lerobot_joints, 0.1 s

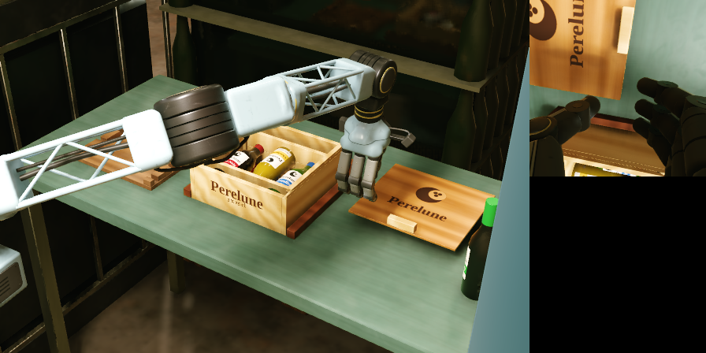R joints 58 72 62 55 123 -73 -11, 825 -501 1023, 12 1 -99, -99 0 -12, 45, tips 0 -35 176, 30 33 178, 0 33 178, -30 33 178. Torso joints 586. Base. Camera -516 -1005 1943, 73 42 -54, 49 -87 0
{"j1.pos": 57.7, "j2.pos": 72.1, "j3.pos": 62.4, "j4.pos": 54.8, "j5.pos": 122.7, "j6.pos": -72.9, "j7.pos": -10.7, "grip.pos": 30, "thumb_x.pos": 0.0, "thumb_y.pos": -35.3, "thumb_z.pos": 175.9, "index_x.pos": 30.3, "index_y.pos": 32.7, "index_z.pos": 178.4, "middle_x.pos": 0.0, "middle_y.pos": 33.1, "middle_z.pos": 178.1, "ring_x.pos": -30.3, "ring_y.pos": 33.2, "ring_z.pos": 178.2, "t1.pos": 586.0, "forward.pos": 0.0, "left.pos": 0.0, "turn_left.pos": 0.0}

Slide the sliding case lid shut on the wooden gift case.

{"j1.pos": 60.1, "j2.pos": 74.5, "j3.pos": 62.8, "j4.pos": 53.3, "j5.pos": 121.7, "j6.pos": -67.7, "j7.pos": -12.5, "grip.pos": 30, "thumb_x.pos": 0.0, "thumb_y.pos": -35.1, "thumb_z.pos": 175.8, "index_x.pos": 30.3, "index_y.pos": 32.8, "index_z.pos": 178.3, "middle_x.pos": 0.0, "middle_y.pos": 33.3, "middle_z.pos": 178.0, "ring_x.pos": -30.3, "ring_y.pos": 32.9, "ring_z.pos": 178.0, "t1.pos": 585.9, "forward.pos": -0.2, "left.pos": 0.0, "turn_left.pos": 0.0}
